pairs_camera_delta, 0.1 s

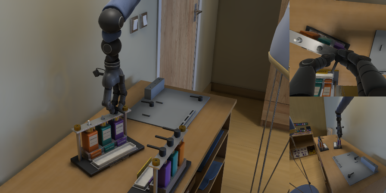R -124 46 1415, 0 89 45, 45 -40 80, 8, tips 0 -18 175, 15 9 177, -15 16 176. Base. Camera 841, 1 -90 -43

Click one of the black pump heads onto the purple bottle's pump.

position x=+1 y=+5 z=+3 rotation rx=-0.1 ry=+0.0 rz=-0.2 grip=-8 thumb thumb_x=+0 thumb_y=+16 thumb_z=-7 index index_x=+0 index_y=-13 index_z=-6 middle middle_x=+0 middle_y=-13 middle_z=-5
